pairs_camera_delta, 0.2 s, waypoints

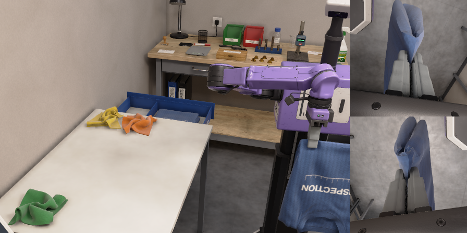R 436 84 1198, -4 94 33, 16 -32 93, 7. L 634 102 1172, -4 94 33, -16 32 -93, 7. Base. Camera 1159, 2 -89 -46

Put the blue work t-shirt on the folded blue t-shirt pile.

R: position x=-1 y=+0 z=+0 rotation rx=+0.0 ry=+0.0 rz=-0.1 | L: position x=-1 y=+0 z=-1 rotation rx=+0.0 ry=+0.0 rz=-0.1 | base forward=-21 left=-1 turn_left=+5.4
